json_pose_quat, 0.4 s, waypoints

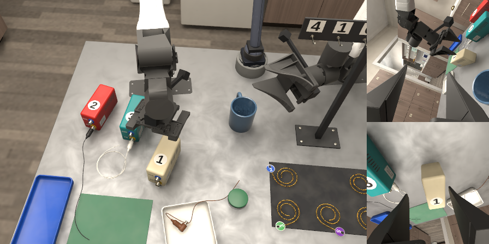R 289 -289 107, 24 -6 -97, 38 92 3, 75. L 221 -40 206, 37 -92 12, -13 -18 -97, 75. Camera 785 -270 850, -57 3 -82, 7 100 -1
{"right": {"position": [0.289, -0.289, 0.107], "rotation": [0.127, 0.194, 0.973, -0.008], "gripper": 0.075}, "left": {"position": [0.221, -0.040, 0.206], "rotation": [0.070, -0.187, 0.636, -0.745], "gripper": 0.075}}

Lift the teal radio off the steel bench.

{"right": {"position": [0.216, -0.376, 0.113], "rotation": [-0.058, 0.152, 0.986, 0.039]}}
